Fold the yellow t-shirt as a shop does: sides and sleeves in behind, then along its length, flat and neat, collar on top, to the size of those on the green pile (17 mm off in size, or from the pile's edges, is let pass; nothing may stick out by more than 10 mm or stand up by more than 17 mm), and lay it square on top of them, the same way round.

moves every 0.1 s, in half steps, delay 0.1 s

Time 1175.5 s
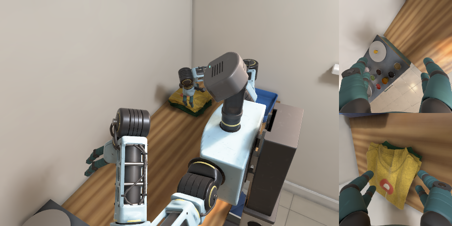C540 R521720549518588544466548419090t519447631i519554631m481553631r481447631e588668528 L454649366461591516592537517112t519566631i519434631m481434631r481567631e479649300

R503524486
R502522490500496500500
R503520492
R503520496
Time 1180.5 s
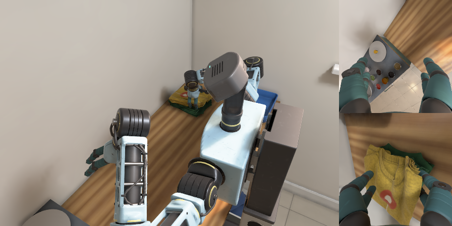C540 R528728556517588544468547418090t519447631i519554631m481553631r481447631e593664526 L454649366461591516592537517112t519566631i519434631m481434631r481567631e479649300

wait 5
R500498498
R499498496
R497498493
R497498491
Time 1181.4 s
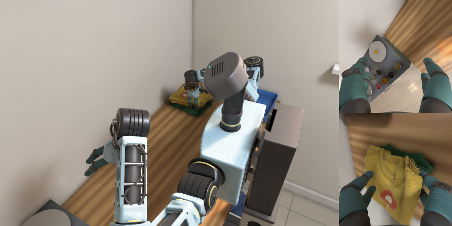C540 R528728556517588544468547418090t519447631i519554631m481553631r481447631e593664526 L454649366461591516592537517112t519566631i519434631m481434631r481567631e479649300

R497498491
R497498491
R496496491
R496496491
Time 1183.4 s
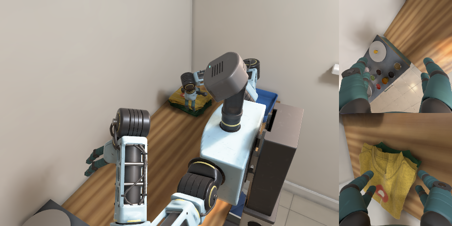C540 R523727549517588544468547418090t519447631i519554631m481553631r481447631e590667528 L454649366461591516592537517112t519566631i519434631m481434631r481567631e479649300

hold
hold
hold
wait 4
R500492498498500500500
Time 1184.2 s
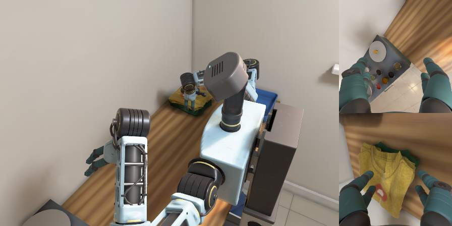C540 R523727549517588544468547418090t519447631i519554631m481553631r481447631e589667528 L454649366461591516592537517112t519566631i519434631m481434631r481567631e479649300

R500486498496500501500
R500480498
R500478498495502503500
R500478498493502503500
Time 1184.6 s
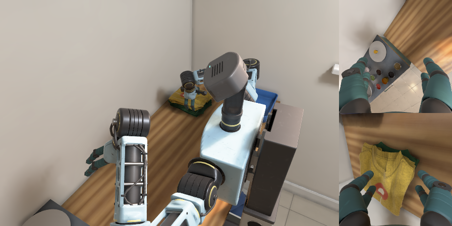C540 R523725548516589542468545417090t519447631i519554631m481553631r481447631e590667528 L454649366461591516592537517112t519566631i519434631m481434631r481567631e479649300

R500478498493502503500
R500478500493502503500
R498478502493502503500
R498482502493502503500
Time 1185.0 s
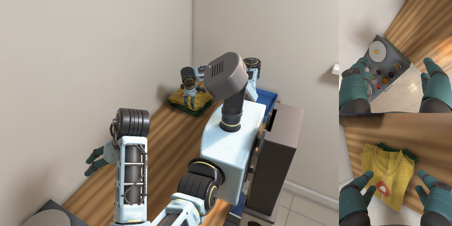C540 R522721548515591538466541415090t519447631i519554631m481553631r481447631e590666527 L454649366461591516592537517112t519566631i519434631m481434631r481567631e479649300

R498484502493502503500t500498500i500502500m500502500r500498500
R499484504491504503500
R499484506489504504500t500496500i500503500m500504500r500496500
R500486512487504506500
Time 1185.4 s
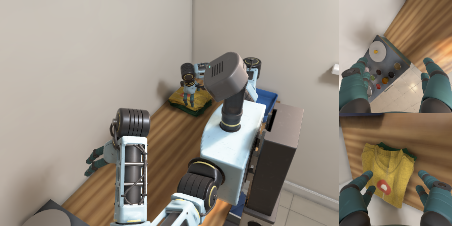C540 R522719549514593534464537414093t519446631i519555631m481554631r481446631e590666527 L454649366461591516592537517112t519566631i519434631m481434631r481567631e479649300

R502488521484504507500t500496500i500504500m500505500r500495500
R505490529484504509500t500497500
R506490536484506509500t500496500i500504500m500504500r500496500
R505488542484506509500m500503500
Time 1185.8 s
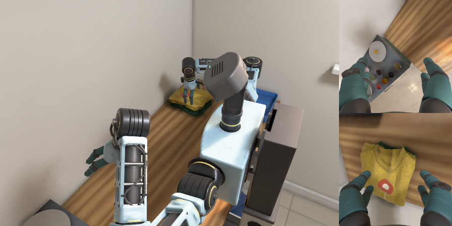C540 R522717552511596525460527412102t519441631i519559631m481559631r481441631e591665527 L454649366461591516592537517112t519566631i519434631m481434631r481567631e479649300

R506488548482506509500t500496500i500504500m500504500r500496500
R505490550482504509500
R507492550482504509500t500496500i500504500m500504500r500496500
R506494548484504509500
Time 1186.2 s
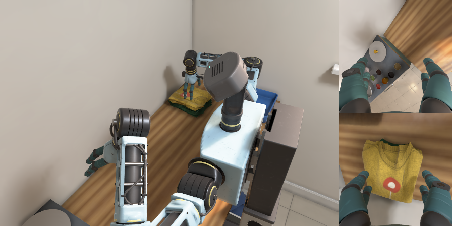C540 R522715560506599514457515411110t519437631i519563631m481563631r481437631e591664527 L454649366461591516592537517112t519566631i519434631m481434631r481567631e479649300

R506496546484506507500
R506498544484506507500
R505500542484506509500
R505502542484504509500
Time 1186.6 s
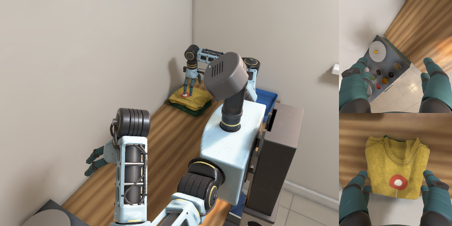C540 R523715568502600503453504412112t519434631i519565631m481566631r481435631e588666528 L454649366461591516592537517112t519566631i519434631m481434631r481567631e479649300

R504504543486504510500
R504504545486504510500
R504506545486506510500e468510510
R504506543484506509500
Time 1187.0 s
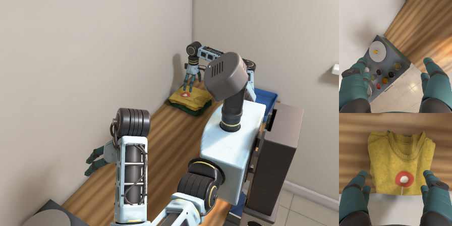C540 R523716576496600493451492413112t519434631i519565631m481566631r481435631e584669530 L454649366461591516592537517112t519566631i519434631m481434631r481567631e479649300

R505508542486506510500
R503508537486504510500
R503510531486504510500
R502510525486504510500
